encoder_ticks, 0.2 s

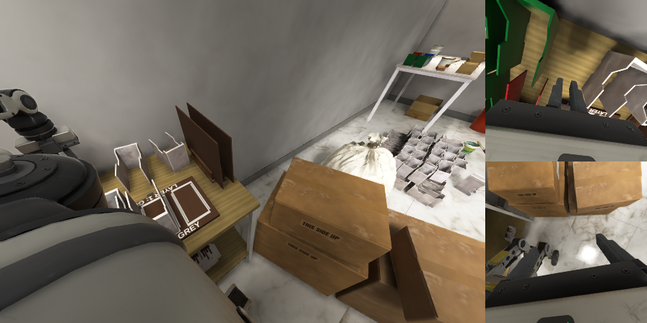R joints 114 115 -85 140 -78 92 -173, 265 -364 289, 37 14 -92, 36 -93 0, 110. L joints 74 122 -97 71 105 -74 28, 62 721 150, -1 0 -100, 99 -14 -1, 14. Torso joints 363. Base. Head 38 43. Camera 105 51 521, 58 45 -68, 62 -79 0
3344,3353,1086,3646,1166,3093,81,110,2889,3438,948,2858,3241,1207,2368,14,363,0,0,2048,2481,2538

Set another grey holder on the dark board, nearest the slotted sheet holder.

3343,3349,1086,3646,1165,3092,84,110,2889,3439,948,2858,3241,1208,2368,14,363,0,0,1987,2481,2538
